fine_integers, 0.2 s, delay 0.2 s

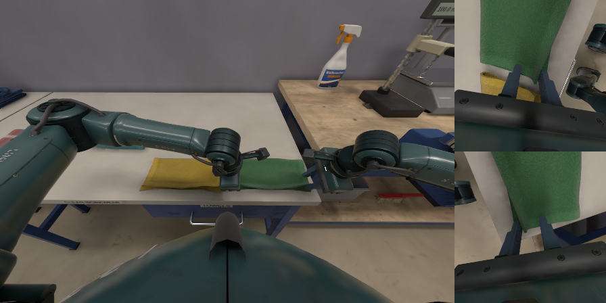R 377 -255 849, 29 15 -95, 96 -1 29, 31. L 382 -22 849, 28 -14 -95, -96 2 -28, 31. Base. Head 0 46. Camera 110 0 1255, 70 0 -72, 0 -100 0
37653,-25499,84922,21147,21315,4698,3065,38172,-2174,84939,-20873,21622,-4505,3077,0,0,0,7,7984

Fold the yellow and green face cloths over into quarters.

34899,-25506,85050,22817,22646,2051,3065,35356,-2131,85085,-22536,22953,-1872,3077,-1,-8,0,-9,7985
